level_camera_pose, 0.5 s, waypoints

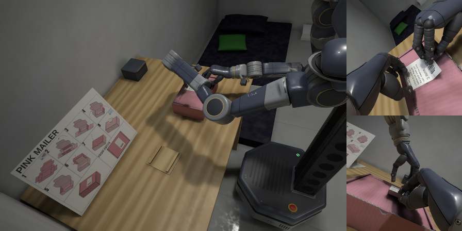R 60 728 814, -70 71 0, -68 -67 30, 0, tips 15 39 124, 22 50 125, 4 50 123, -12 48 121, -28 49 110. L -21 724 832, -1 100 0, -37 0 -93, 36, tips 15 -21 124, 21 -72 125, 4 -73 125, -12 -73 121, -27 -75 109. Base. Camera 1613, -10 76 65, 99 14 0
R515682453430571500432433530000t500500500i500500500m500500500r500500500l500500500 L495681458499600500463500407036t500500500i500500500m500500500r500500500l500500500 B500500500

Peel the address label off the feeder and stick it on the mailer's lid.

Rt501510497i499493497m500496498r500499499 L496687460498600501463500407036i500501500
